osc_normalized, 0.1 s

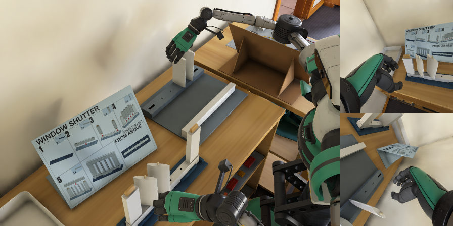R 601 -406 255, 40 -15 -90, 37 93 0, 26, tips 12 26 124, 21 67 126, 4 67 126, -13 70 122, -27 73 109. L 500 310 307, 21 -33 -92, -98 -7 -19, 44, tips 12 -17 124, 21 -76 126, 4 -77 125, -12 -77 121, -28 -79 109. Base. Camera 428 781 1174, 12 -68 -72, -99 -17 0

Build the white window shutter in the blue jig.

[0.008, -0.132, -0.013, -0.010, 0.001, -0.030, 0.46, 0.000, 0.000, 0.000, 0.000, 0.000, 0.000, 0.000, 0.000, 0.000, 0.000, 0.000, 0.000, 0.000, 0.000, 0.000, 0.000, 0.000, 0.000, 0.000, 0.000, 0.000, 0.07, 0.000, 0.000, 0.000, 0.000, 0.000, 0.000, 0.000, 0.000, 0.000, 0.000, 0.000, 0.000, 0.000, 0.000, 0.000, 0.000, 0.000, 0.000]
